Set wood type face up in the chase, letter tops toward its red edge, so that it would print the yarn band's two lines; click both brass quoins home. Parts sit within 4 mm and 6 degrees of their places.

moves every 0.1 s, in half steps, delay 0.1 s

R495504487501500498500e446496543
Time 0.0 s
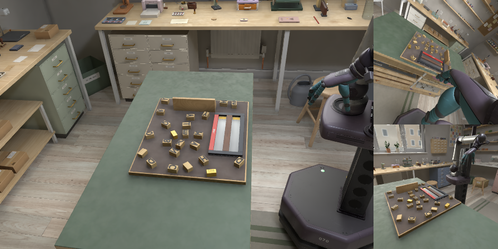C538 R604661467500600500411500546096t515488623i521606624m504606625r487607622l472604602e670605531

Rm500498500e467498526
R494504479501500498500i498500500m500481499r500489501l500498501
R495508478i496500500m500456485r500458494l502476507
Ri495500500m502446462r502437467l506446496
Rm502461457r503451448l507440468
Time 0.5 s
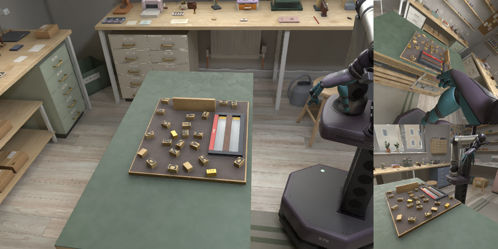C538 R604661467501600500411500546085t515488623i518605624m504571616r487575619l473588608e655605537

Ri498500500m502484470r502479458l505463455
Rl501490466
Rm500499494
Rm500500496r500500498l500502495
Rm500500497r500500498l500501497 B501503502
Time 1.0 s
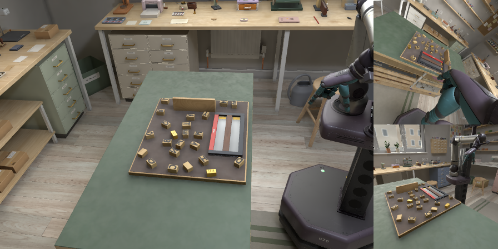C538 R604661467500600500411500546072t515488623i515606624m506544576r490539570l478538562e656605537

Rr500500498l501500498 B505511507
Rr500500498 B511522513
B516534520
B521543526
Rr500501499 B524552531
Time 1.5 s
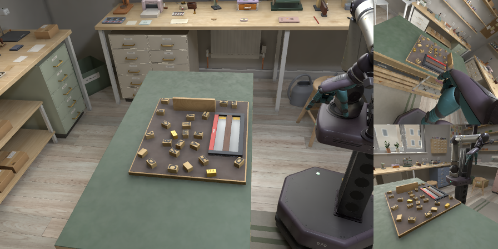C538 R598661457501600500409501541072t515488623i515606624m506544574r490539567l479539560e648605531

B526559532
B526563535
B527562538
B526562540
R491502518e533500501 B526557537
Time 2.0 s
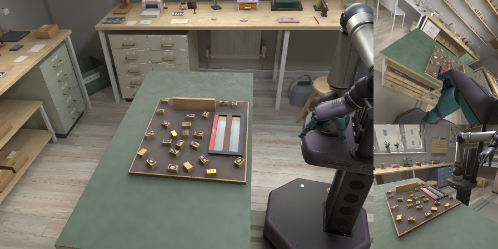C538 R583661424500600501405500530072t515488623i515606624m506544574r490540567l479539560e629605508

R497500514e534502499 B524550532
Re530502499 B521543528
B517535522
R505500504500500500500 B512525516
B507514509
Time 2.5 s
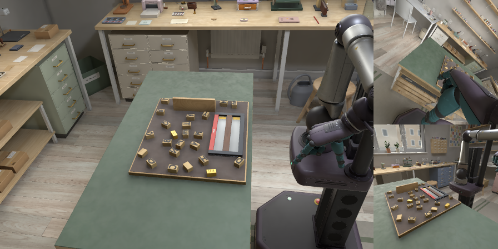C538 R573661400501600501402500520072t515488623i515606624m506544574r490540567l479539560e618605486

hold
hold
hold
hold
hold
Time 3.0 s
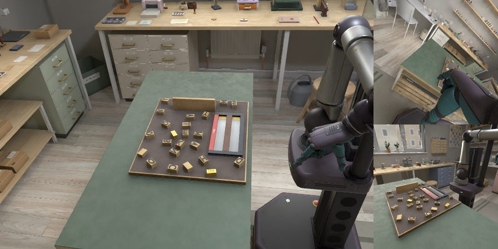C538 R573661398500600501402500519072t515488623i515606624m506544574r490540567l479539560e615605483

hold
hold
hold
R501498503
R501488503e498486499
R501476503e498474499
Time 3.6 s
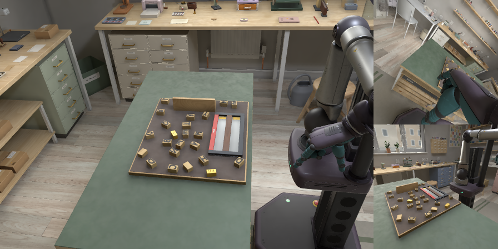C538 R573661398501600501402500519072t515488623i515606624m506544574r490540567l479539560e614605482

R499464502e498460499
R499456502e498454499
R499444502e500450500
R501440503e500448500
R501442503e500448500
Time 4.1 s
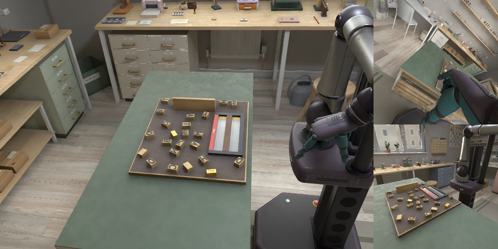C538 R573651398501600501402500519072t515488623i515606624m506544574r490540567l479539560e615597482

R501448503e497448501
R500450504e497448501
R500450504e497448501
R500452504e500448500
R501450503e498448499
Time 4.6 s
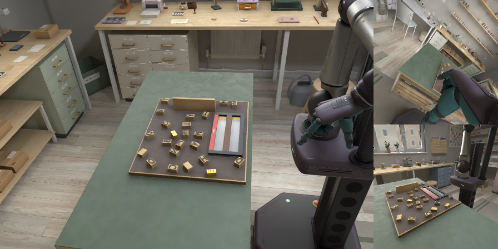C538 R573639398501600501402500519072t515488623i515606624m506544574r490540567l479539560e615586482

R501448503e498448499
R501450503e498448499
R501450503e498448499
R499452502e498448499
R499450502e498448499
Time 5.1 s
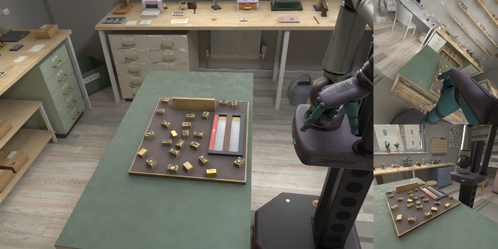C538 R573628398501600501402500519072t515488623i515606624m506544574r490540567l479539560e615574482

R499450502e498448499
R501450503e498448499
R501450503e498448499
R501452503e498448499
R500450504e498448499
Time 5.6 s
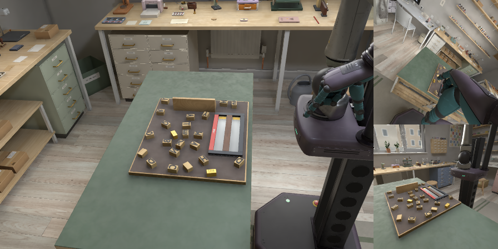C538 R573617398501600501402500519072t515488623i515606624m506544574r490540567l479539560e615563482

R500450504e498448499
R500450504e498448499
R501454503e498448499
R501460503e496448498
R501472503e496456498
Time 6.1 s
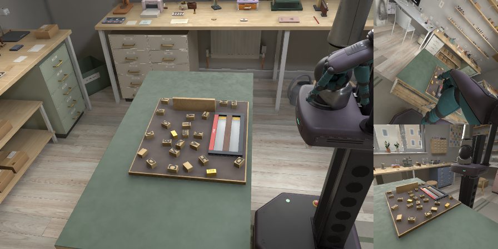C538 R573605398501600501402500519072t515488623i515606624m506544574r490540567l479539560e615552482

R501484503
hold
R499498502
hold
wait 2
R493520514503510499500t500506502i500494502
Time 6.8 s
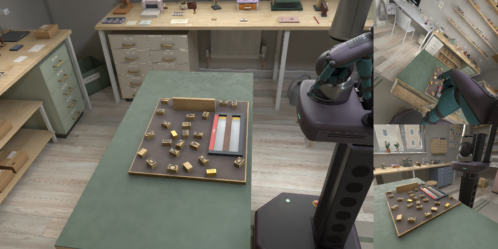C538 R573602398501600501402500519072t515488623i515606624m506544574r490540567l479539560e614546482

R484542528505524498500t500512502i500489502
R468576547511542496500t500511501i500488501
R458600559512556495500t500511500i500489500
R450618571514566494500t500509499i500490499
R449624577515570492500t500510500i500489500
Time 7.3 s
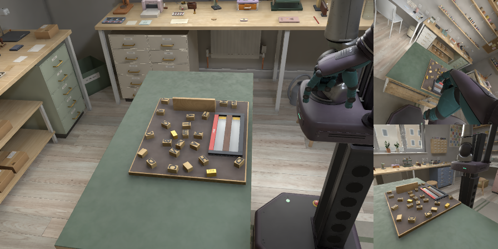C538 R568613404503600505408501539051t515501625i515591626m506544574r490540567l479539560e600546480

R448628579516572490500t500511500i500488500
R448628579514572489500t500511500i500495500e396532472
R447630581511572486500t500503500i500495500e397536479
R447628581510572485500t500502500e400540487
R447628581508574484500t500499500i500499500e404546496
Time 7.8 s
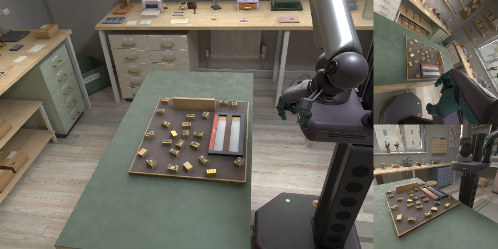C538 R557640421516598511441500581030t515516625i515578625m506544574r490540567l479539560e576552474

R447628581507574486500t501511498i501489498m500500499r500500498l500501499e405552503
R449630582505572485500t500502500i499500500m501500500r500500499l500501500e406558514
R448628584503572484500i499502500m500500501e408564524
R448628584500572482500m500500501e409570536
R448628584497572483500e413576546
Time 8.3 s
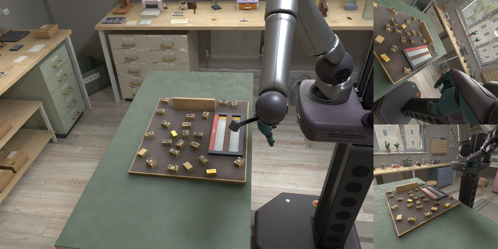C538 R546668438532595502492500600025t516519624i515574625m507544574r490540566l479540560e555564475

R450628585496572485500l500499500e418582558
R453628584494572484500e425588568
R456620581494568486500e436588571
R460608572493560488500e450582571
R467586558493548492500e466566561
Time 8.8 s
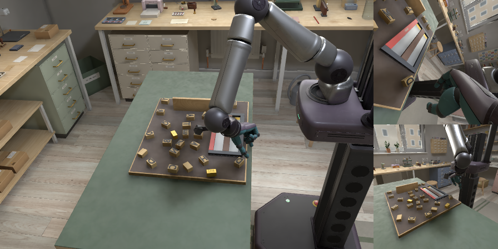C538 R535696455540589480546500589027t515518625i515576625m506544575r490540566l478539560e536583487

R478564540495534496500e477550547
R489542523496520498500e487532527
R497528510
R500516504
hold
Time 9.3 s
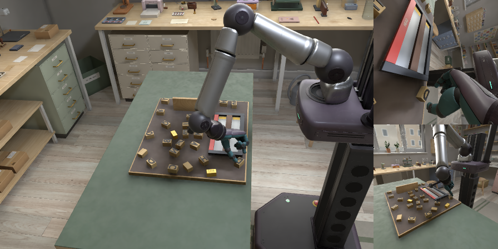C538 R530710463538587467566500575027t515518625i515576625m506544575r490540566l478539560e531594496

R502502501
hold
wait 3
R505502503
hold
hold
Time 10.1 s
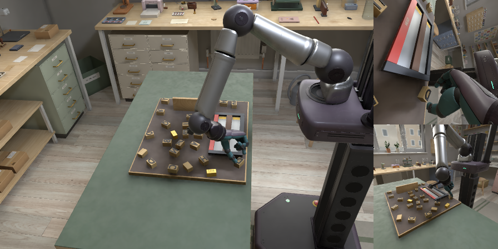C538 R530710463537587467566500575027t515518625i515576625m506544575r490540566l478539560e530595496

hold
R500506500
R497512496
R497520496501500498500
R499524497
R500524500
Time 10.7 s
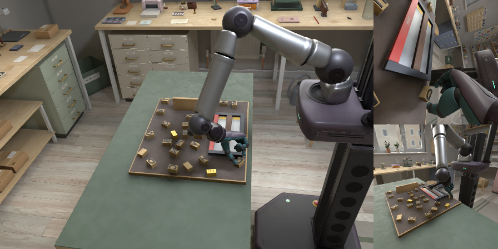C538 R530712462538587467566500575027t515518625i515576625m506544575r490540566l478539560e530596495

R502522501t500506500i500496500
R502516501
Rt500506500i500496500
Rt500505500i500496500
Rt500500499i500500501
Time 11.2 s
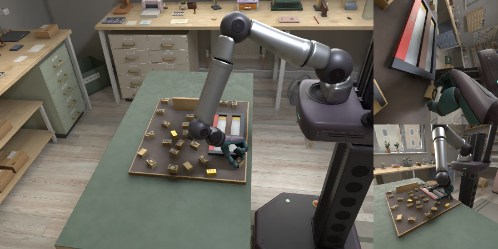C538 R530716462538586467566499575021t515522625i515572625m506544575r490540566l478539560e528599494

Rt500505498i501495499m500500499l500500499
Rt501511498i502489498m500500497r500500497l501500497
Rt501514497i502485496
Ri501487497m500500497r500500497l501501497
Rt501514497i501486497m500500497r500500497l501501497
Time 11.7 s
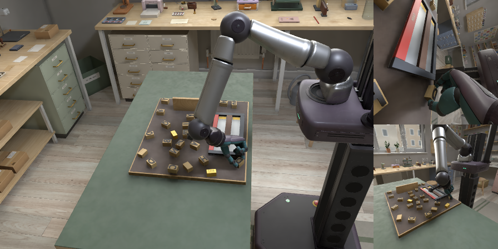C538 R529716462538586467566499575017t515525624i516571625m506544572r490540563l479539557e528599494

R504496502m500500497
R504476502m500500497r500500497l500500498
R501454503499498502500e520462510
R496446507499484502500m500500497r500501497l500500498e521458502
R491454514499466502500e518464491
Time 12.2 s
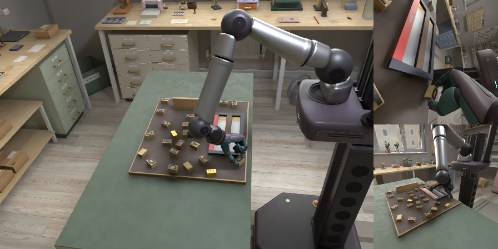C538 R529712462538587467566500575017t515525624i515571625m506544568r490540559l479540554e529597495

R481472520496440503500m500500497l500501498e509476473
R474488525495418502500e504482464
R471498528495404502500m500501498r500501499l500501499e503484462
R470502530495396502500e506482465
R469502532493394501500e511474472
